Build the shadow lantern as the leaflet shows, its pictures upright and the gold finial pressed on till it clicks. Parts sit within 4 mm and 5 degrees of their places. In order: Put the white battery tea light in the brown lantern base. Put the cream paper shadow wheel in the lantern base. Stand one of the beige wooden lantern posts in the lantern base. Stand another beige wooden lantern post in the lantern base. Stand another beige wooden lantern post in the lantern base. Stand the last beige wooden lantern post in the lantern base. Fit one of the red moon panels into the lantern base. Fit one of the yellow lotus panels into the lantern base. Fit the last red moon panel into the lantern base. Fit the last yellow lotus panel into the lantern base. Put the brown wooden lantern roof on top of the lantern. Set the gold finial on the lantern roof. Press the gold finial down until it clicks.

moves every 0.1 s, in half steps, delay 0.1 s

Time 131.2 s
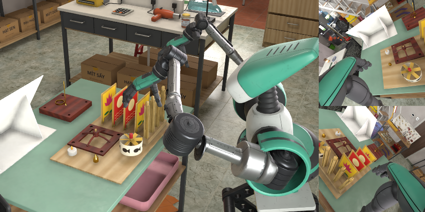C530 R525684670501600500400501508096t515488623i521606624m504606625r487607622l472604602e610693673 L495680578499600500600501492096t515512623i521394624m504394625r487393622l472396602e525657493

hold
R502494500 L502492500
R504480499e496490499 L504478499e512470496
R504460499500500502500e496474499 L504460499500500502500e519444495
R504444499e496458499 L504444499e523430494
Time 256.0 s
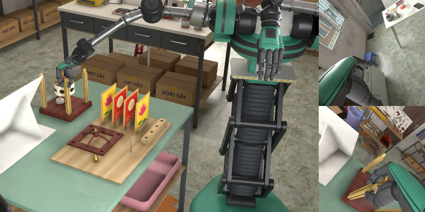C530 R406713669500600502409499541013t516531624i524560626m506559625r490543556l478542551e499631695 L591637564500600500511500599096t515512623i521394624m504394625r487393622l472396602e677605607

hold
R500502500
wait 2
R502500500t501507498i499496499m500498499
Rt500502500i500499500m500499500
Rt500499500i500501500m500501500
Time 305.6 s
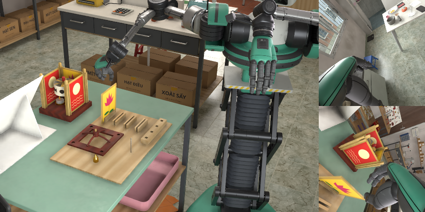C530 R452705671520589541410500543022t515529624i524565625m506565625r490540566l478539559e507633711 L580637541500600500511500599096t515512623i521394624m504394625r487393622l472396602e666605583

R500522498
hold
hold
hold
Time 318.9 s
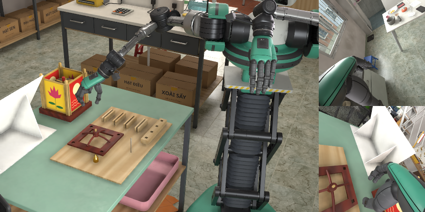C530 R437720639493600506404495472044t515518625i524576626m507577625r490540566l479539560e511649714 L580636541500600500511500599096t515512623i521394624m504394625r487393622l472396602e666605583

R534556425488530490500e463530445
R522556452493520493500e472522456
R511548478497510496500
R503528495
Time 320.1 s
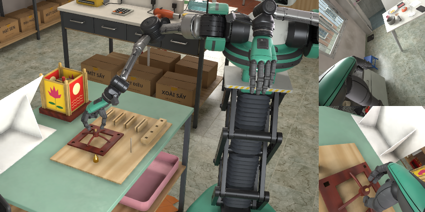C530 R444741626500600501400500490037t515521624i524573625m507574625r490540566l479539560e501656700 L580637541500600500511500599096t515512623i521394624m504394625r487393622l472396602e666605583

R500524500t501508499i499497500m500497500r500500499l500500499e501512496
R500512500t500502500i500498500m500499500r501500500l501500500
Rt501508498i500495499m500495499r500500499l500500499
R500500500t500496500i500501500m500499500r500500501l500500501
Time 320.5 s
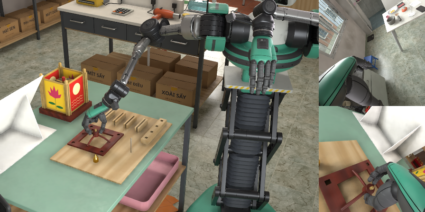C530 R444745626500600500400500490027t516527623i524569625m506570624r490540565l479539559e501658698 L580637541500600500511500599096t515512623i521394624m504394625r487393622l472396602e666605583

Rt500500501i500498500m500498500
Rt499496501i500496500m500497501
hold
Rt500498500i500495500m500496500
Ri500496500m500495500
Ri500496500m500495500
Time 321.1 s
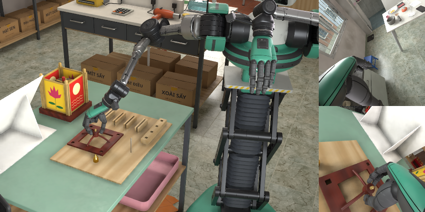C530 R444745626500600500400500490027t515524624i524565625m506567625r490540566l479539560e501658698 L580637541500600500511500599096t515512623i521394624m504394625r487393622l472396602e666605583

Ri500501500m500495500
Ri500502500m500495500
Ri500502500m500495500
Rt500503500i500498500m500499500l500500499
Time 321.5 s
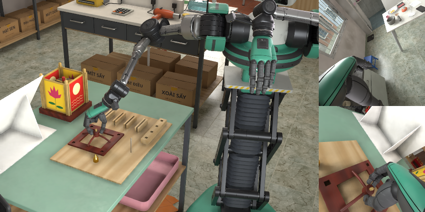C530 R444745626500600500400500490024t515523624i524564625m506562625r490540566l479539560e501658698 L580637541500600500511500599096t515512623i521394624m504394625r487393622l472396602e666605583

Rt501511498i499494499m500497498r500500498l500500498
Rt501519495i499491497m499494496r500500497l501500497
Rt502522494i499491497m499491495
Rt501519494m499490495r500500497l501501497
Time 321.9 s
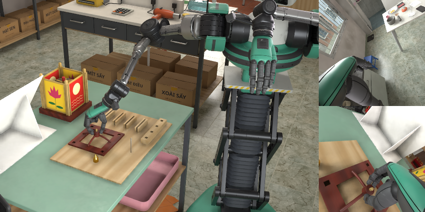C530 R444745626500600500400500490019t515526624i523561625m506561625r490540565l478539558e501658698 L580637541500600500511500599096t515512623i521394624m504394625r487393622l472396602e666605583

R500498500t501513497i499495499m500492497r500500497
R500492500l501501498
R500484500r500500497l500500498
R500474500i499494498l500500498
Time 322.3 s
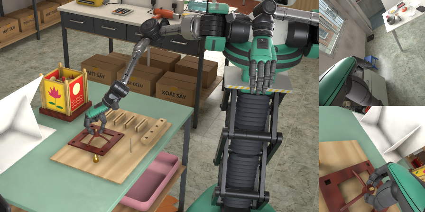C530 R444745626500600500400500490018t515527624i523560625m506561625r490540561l479540555e501658698 L580637541500600500511500599096t515512623i521394624m504394625r487393622l472396602e666605583

R502468500
R502468500t501515496m500491497r500501497l500501498
R500474500t501517495i499493497m500491496
R500486500t501519494i499492497m500490495l500501498
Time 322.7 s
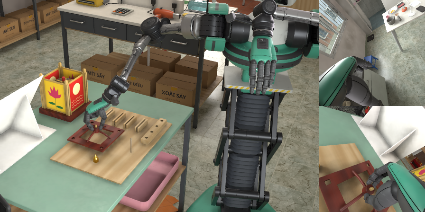C530 R444739626500600500400500490018t515527624i523560625m506560625r490540559l479540553e502656700 L580637541500600500511500599096t515512623i521394624m504394625r487393622l472396602e666605583

R500494500t501520494m499489495r500501499l500501499
Rl500501499
Rr499501499
R500494500
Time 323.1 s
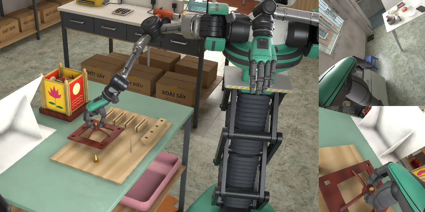C530 R444737626500600500400500490018t515527624i524560624m506560625r490541557l478542551e502656701 L580637541500600500511500599096t515512623i521394624m504394625r487393622l472396602e666605583

R500474500
R500448502
R500418502e512488522
R500398502e514490524
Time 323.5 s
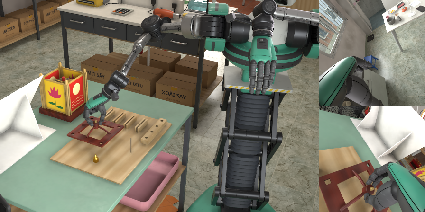C530 R444733626500600500400500490018t515527624i524560624m506560625r490542556l478542551e502655702 L580637541500600500511500599096t515512623i521394624m504394625r487393622l472396602e666605583

R499388508e516490526
R497388517e516490524
R491394534e521490529
R486402549e526492532
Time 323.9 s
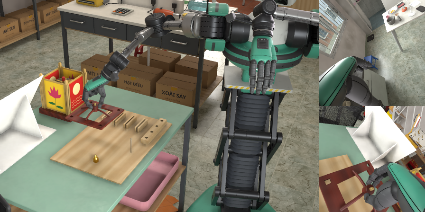C530 R443711628500600500400500490018t515527624i524560624m506560625r490542556l478542551e506653707 L580637541500600500511500599096t515512623i521394624m504394625r487393622l472396602e666605583

R481418570e532496535
R477434585
R472456600502500500500
R468470604
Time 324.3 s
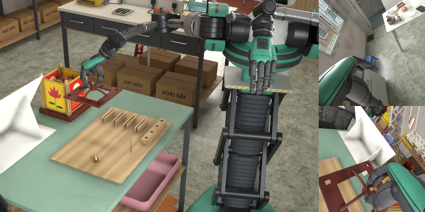C530 R440694641500600500400500490018t515527624i524560624m506560625r490542556l478542551e512652715 L580637541500600500511500599096t515512623i521394624m504394625r487393622l472396602e666606583

R463478605e539502530
R456480602e532496525
R449482598e517466519
R440482593e506458513
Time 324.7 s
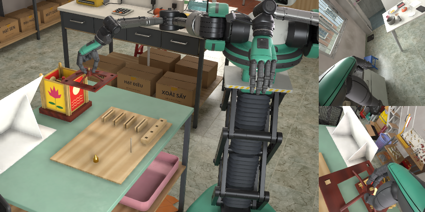C530 R432689662500600500400500490018t515527624i524560624m506560625r490542556l478542551e520651721 L580636541500600500511500599096t515512623i521394624m504394625r487393622l472396602e666605583

R433478586500500502500
R426480581
R419482576
R414484571
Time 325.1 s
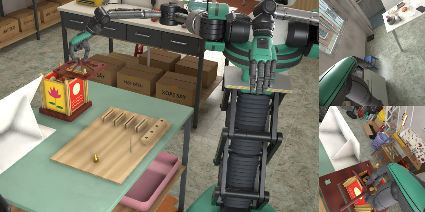C530 R419685680500600500401500490018t515527624i524560624m506560625r490542556l478542551e519645721 L580637541500600500511500599096t515512623i521394624m504394625r487393622l472396602e666605583

R414484567
R415490565
R428514554
R446542541
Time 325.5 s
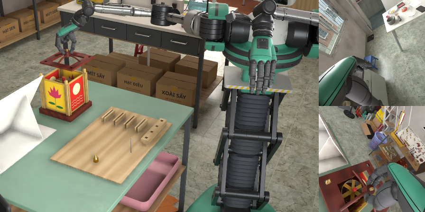C530 R402683694500600500401500490018t515527624i524560624m506560625r490542556l478542551e509643713 L580637541500600500511500599096t515512623i521394624m504394625r487393622l472396602e666606583

R469554521502500502500
R487548506
R498530498
hold
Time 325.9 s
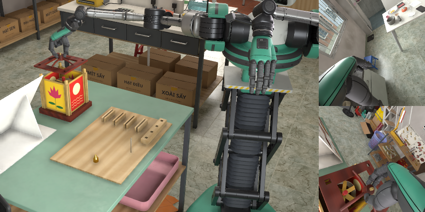C530 R394692700500600500401500489018t515527624i524560624m506560625r490542556l478542551e503646705 L580637541500600500511500599096t515512623i521394624m504394625r487393622l472396602e666606583

hold
R502498500
R502498498
R504500489
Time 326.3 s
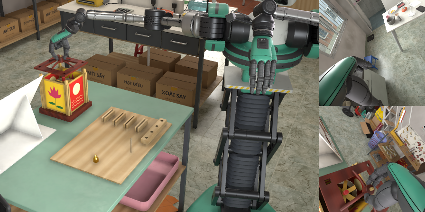C530 R394693700500600501401500490018t515527624i524560624m506560625r490542556l478542551e503646705 L580637541500600500511500599096t515512623i521394624m504394625r487393622l472396602e666605583

R509502478500498500500
R512502472
R512500472
R512500474
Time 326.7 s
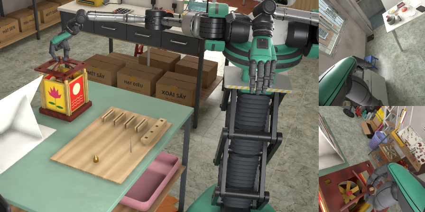C530 R396694696500600501401500489018t515527624i524560624m506560625r490542556l478542551e504647707 L580637541500600500511500599096t515512623i521394624m504394625r487393622l472396602e666605583

R512502474498498500500
R507504483t500520494i498491497m500490496r500501500
R503506493
R500510500
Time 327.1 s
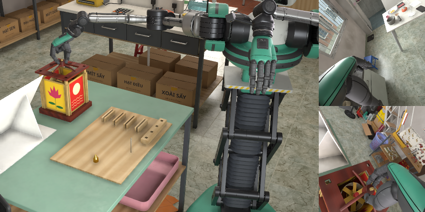C530 R398694691499600500401499488018t515527624i524560624m506560625r490542556l478542551e505647708 L580637541500600500511500599096t515512623i521394624m504394625r487393622l472396602e666605583

R500512500
R500508500
hold
hold
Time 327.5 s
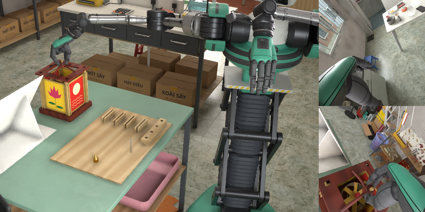C530 R398696691499600500401499488018t515527624i523559624m506560625r490543556l478542551e505648708 L580637541500600500511500599096t515512623i521394624m504394625r487393622l472396602e666605583

hold
R500498500
R500490500500500500500
R500488500500502500500
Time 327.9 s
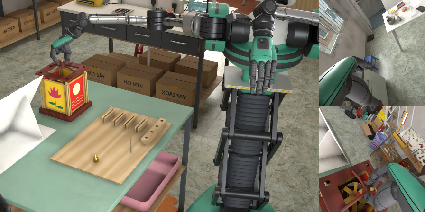C530 R398695691499600500401499488018t515527624i523559624m506560625r490543556l478542551e505648708 L580637541500600500511500599096t515512623i521394624m504394625r487393622l472396602e666606583

R500490502500506500500
hold
hold
hold
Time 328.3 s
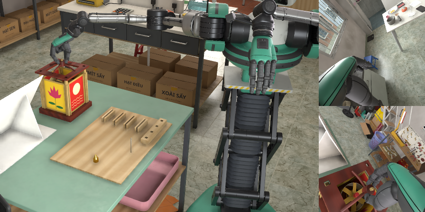C530 R398694691499600500400499491018t514527624i523559624m506561625r490543556l478542551e506647709 L580637541500600500511500599096t515512623i521394624m504394625r487393622l472396602e666605583

hold
R500498500500502502500
R500498500502502502500
R502502500
R502506500
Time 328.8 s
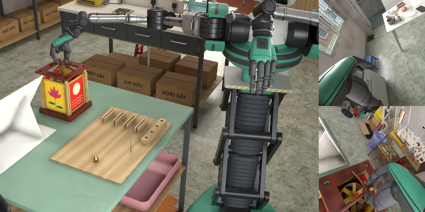C530 R397694692498600501400498491018t514527624i523559624m506561625r490543556l478542551e506647709 L580637541500600500511500599096t515512623i521394624m504394625r487393622l472396602e666605583

R500510500
R500512500
hold
hold
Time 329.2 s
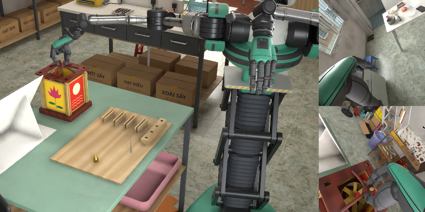C530 R398697691498600501400499491018t514527624i523559624m506561625r490543556l478542551e506647709 L580637541500600500511500599096t515512623i521394624m504394625r487393622l472396602e666605583

hold
R500506500
R500512500t502520494
R500516500
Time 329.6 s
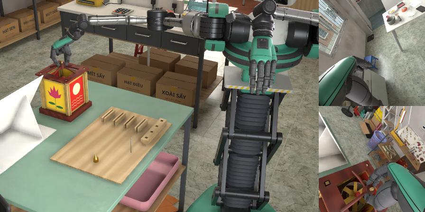C530 R398698691498600501400499491018t514527624i523559624m506561625r490543556l478542551e506648709 L580637541500600500511500599096t515512623i521394624m504394625r487393622l472396602e666605583

R500516500
hold
R502502500
hold
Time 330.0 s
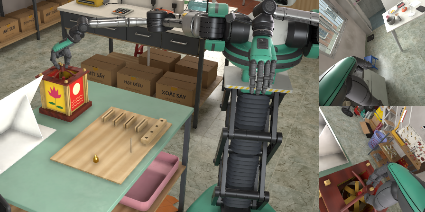C530 R397700691498600501400499491018t515527624i523559624m506560625r490543556l478542551e506649708 L580637541500600500511500599096t515512623i521394624m504394625r487393622l472396602e666606583

hold
Rt502515496i499494498m500492497
Rt500505499i499498499m500497499
Rt500499500i500501500m500501500
Rt500499500i500501500m500501500
